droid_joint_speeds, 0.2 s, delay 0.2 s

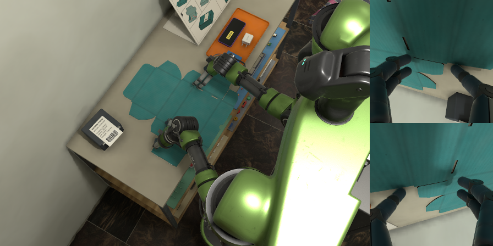R joints 14 -8 91 -22 -52 -89, 506 -306 829, 46 27 -85, -14 96 23, 86, tips 0 -52 145, 12 51 147, -12 51 147. L joints -37 3 79 -37 -78 -40, 506 -8 827, 46 -27 -85, 13 96 -23, 65, tips 0 41 146, 12 -41 147, -12 -41 147. Torso joints 748. Base. Camera 83 360 2325, 23 -28 -93, -84 -54 -5

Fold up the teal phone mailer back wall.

[0.00, -0.01, 0.08, 0.02, -0.07, -0.04, 0.31, 0.000, 0.000, 0.000, 0.000, 0.000, 0.000, 0.000, 0.000, 0.000, 0.01, -0.01, 0.08, 0.01, -0.04, -0.05, 0.46, 0.000, 0.000, 0.000, 0.000, 0.000, 0.000, 0.000, 0.000, 0.000, 0.000, 0.000, 0.000, 0.00]
